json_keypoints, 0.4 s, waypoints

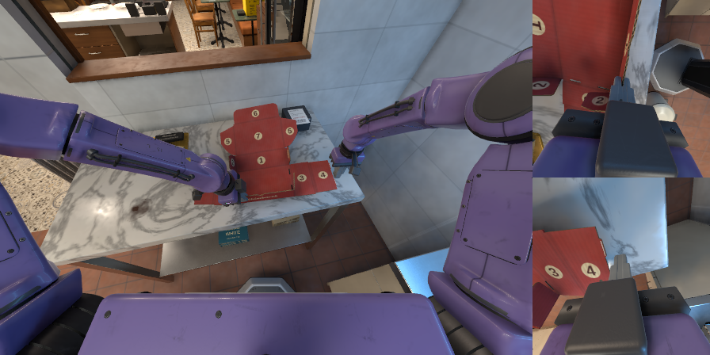R 523 -273 61, 0 0 -100, 6 -100 0, 0. L 414 79 74, 19 -28 -94, -98 -9 -18, 2. Base. Head 0 55. Camera 122 -1 611, 57 0 -82, 0 -100 0
{"right": {"points": [523.3, -272.7, 180.7, 522.4, -262.6, 60.8, 523.7, -282.6, 60.7]}, "left": {"points": [390.8, 113.1, 186.7, 402.9, 78.0, 72.1, 425.0, 79.9, 76.0]}, "base": [0.0, 0.0, 0.000], "head": [-0.001, 0.961]}

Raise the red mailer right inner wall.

{"right": {"points": [520.3, -250.7, 158.5, 519.9, -240.1, 38.5, 521.3, -260.6, 38.4]}, "left": {"points": [392.8, 103.9, 185.2, 404.8, 74.6, 69.0, 424.4, 76.2, 72.4]}, "base": [-0.1, 0.0, 0.000]}
